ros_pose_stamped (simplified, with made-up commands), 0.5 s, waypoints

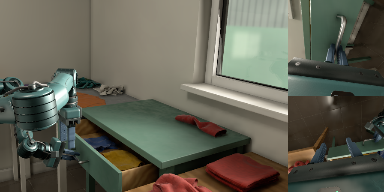R 419 -204 900, 0 0 -100, 1 100 0, 60. L 538 21 727, 93 1 -37, -37 0 -93, 10. Base. Camera 84 -1106 1291, 56 79 -24, 82 -57 4
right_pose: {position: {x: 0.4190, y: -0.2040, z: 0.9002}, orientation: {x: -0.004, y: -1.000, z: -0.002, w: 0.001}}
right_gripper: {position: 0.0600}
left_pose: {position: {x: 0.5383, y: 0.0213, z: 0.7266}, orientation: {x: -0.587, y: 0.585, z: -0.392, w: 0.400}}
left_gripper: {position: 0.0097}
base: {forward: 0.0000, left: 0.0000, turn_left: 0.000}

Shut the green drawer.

right_pose: {position: {x: 0.4195, y: -0.2041, z: 0.8999}, orientation: {x: -0.004, y: -1.000, z: -0.002, w: 0.001}}
left_pose: {position: {x: 0.6578, y: 0.0208, z: 0.7276}, orientation: {x: -0.585, y: 0.585, z: -0.393, w: 0.402}}
left_gripper: {position: 0.0002}
base: {forward: -0.0001, left: 0.0000, turn_left: 0.000}
